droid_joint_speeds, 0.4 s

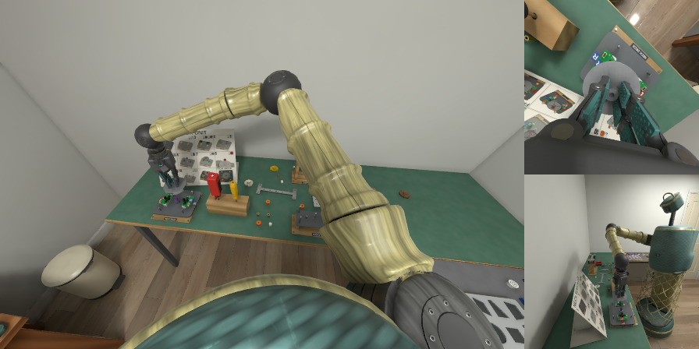R joints 106 12 64 85 -71 -71 75, 783 105 162, -1 -1 -100, 15 99 -1, 18. Torso joints 672. Base. Head -24 44. Camera 125 -34 725, 66 -30 -69, -41 -91 0

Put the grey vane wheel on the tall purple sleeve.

[-0.11, -0.11, -0.04, -0.10, -0.05, 0.07, -0.01, 1.00, 0.003, 0.000, 0.000, 0.000, 0.00, 0.00]
